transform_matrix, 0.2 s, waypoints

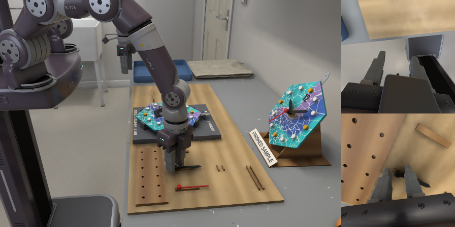R 464 -348 30, 0 1 -100, 79 61 0, 28. L 315 251 130, 0 0 -100, -29 -96 0, 51. Base. Camera 379 -992 530, 10 88 -46, 99 -11 0
right matrix: -0.607 0.794 -0.002 0.464 0.794 0.607 0.006 -0.348 0.006 0.002 -1.000 0.030; gripper: 0.028
left matrix: 0.957 -0.291 -0.002 0.315 -0.291 -0.957 0.004 0.251 -0.003 -0.003 -1.000 0.130; gripper: 0.051
base: 0.000 0.000 0.000

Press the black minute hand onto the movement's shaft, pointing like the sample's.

right matrix: -0.611 0.792 -0.001 0.464 0.792 0.611 0.006 -0.348 0.006 0.003 -1.000 0.030
left matrix: 0.957 -0.291 -0.002 0.314 -0.291 -0.957 0.003 0.251 -0.003 -0.002 -1.000 0.130
